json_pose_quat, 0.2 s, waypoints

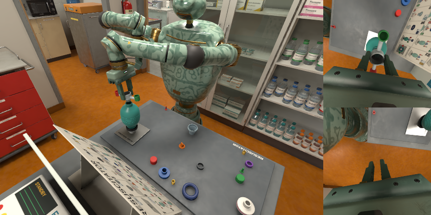R 333 -149 271, 0 0 -100, 94 34 0, 18. L 560 5 243, -1 15 -99, 99 11 0, 39. Base. Camera 925 489 625, -62 -49 -61, -63 77 2
{"right": {"position": [0.333, -0.149, 0.271], "rotation": [0.002, 0.573, 0.819, 0.000], "gripper": 0.018}, "left": {"position": [0.560, 0.005, 0.243], "rotation": [0.054, -0.666, -0.743, -0.051], "gripper": 0.039}, "base": [0.000, 0.000, 0.000]}

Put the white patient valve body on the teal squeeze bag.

{"right": {"position": [0.333, -0.149, 0.270], "rotation": [0.002, 0.572, 0.820, -0.001]}, "left": {"position": [0.560, 0.008, 0.239], "rotation": [0.054, -0.664, -0.744, -0.054], "gripper": 0.036}, "base": [0.000, 0.001, -0.001]}
